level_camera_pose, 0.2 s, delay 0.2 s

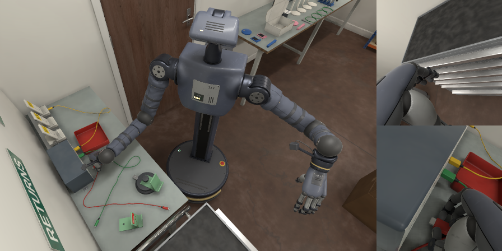R -472 1103 538, -17 97 -17, -69 0 73, 6, tips 19 32 107, 18 60 109, 7 46 63, -10 44 56, -22 42 51. L 441 785 284, 0 100 0, 31 0 95, 96, tips 15 12 123, 21 -106 124, 4 -106 125, -13 -107 122, -28 -104 102. Base. Camera 1107, 3 79 61, 100 -4 0
R382776384483597483431500573006t500500500i500500500m500500500r500500500l500500500 L610696321500600500531500595096t500500500i500500500m500500500r500500500l500500500 B500500500

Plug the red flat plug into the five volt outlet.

R379778388483597483431500573000t499511494i502488493m500500499r500500499
